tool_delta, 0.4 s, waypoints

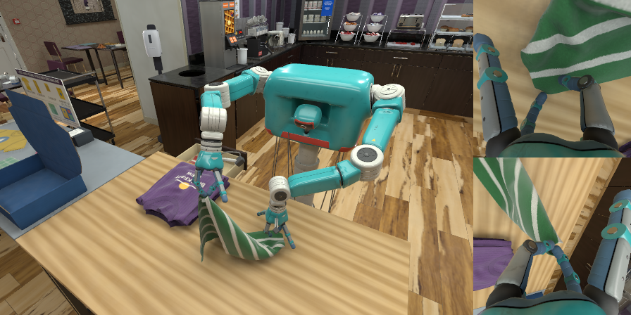R -97 489 556, -12 91 -40, -82 -32 -48, 0, tips 0 -4 121, 96 0 108, 0 9 122, -95 0 110. L 129 768 645, -1 100 0, -81 -1 -58, 29, tips 0 22 123, 95 0 110, 0 -21 123, -96 0 108. Base. Camera 1590, -1 55 84, 100 2 0

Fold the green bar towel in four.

R500500499500500500500t500505498i500500501m500490495r498500499 L501501503500500501500t500499500i502500498m500501500r500500500 B500500500
